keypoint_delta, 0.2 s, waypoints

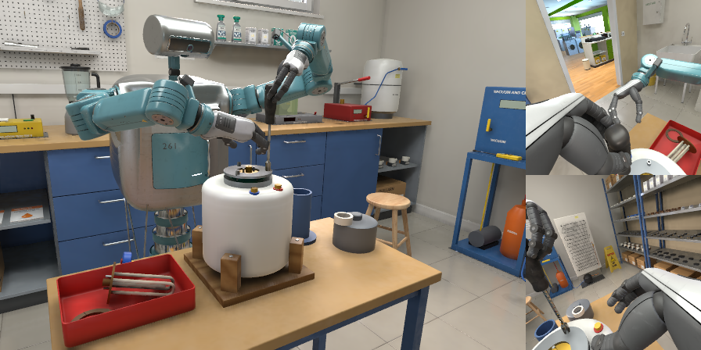R -34 153 838, 19 57 80, 97 0 -24, 46, tips 15 16 124, 21 77 126, 4 77 125. L 24 45 975, -54 84 -6, -10 0 99, 25, tips 15 -26 124, 20 -66 125, 4 -65 125. Base. Camera 1243, 1 26 97, 100 -3 0

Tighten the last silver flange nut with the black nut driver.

R500500500496500501504500499t500500500 L500496496503499493497499522t505459481i500528488m501516493 B500500500
